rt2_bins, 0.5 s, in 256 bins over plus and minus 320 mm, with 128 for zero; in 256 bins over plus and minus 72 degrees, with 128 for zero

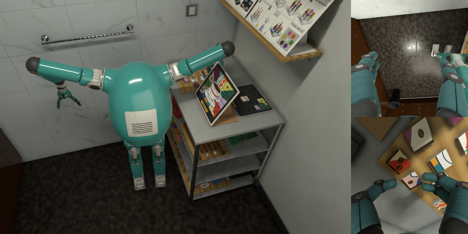R 288 -579 925, 4 2 -100, 54 84 3, 48, tips 0 -33 130, 12 32 131, -12 32 131. L 223 520 811, 0 0 -100, 0 -100 0, 126, tips 0 75 145, 12 -74 147, -12 -74 147. Base. Camera -1231 -33 2109, 68 -11 -72, -15 -99 1

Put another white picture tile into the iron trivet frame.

0 165 169 128 126 128 168 157 128 128 128 128 128 128 128 128 128 128 128 128 128 128 128 0 128 128 128 128 128 128 128 128 128 128 128 128
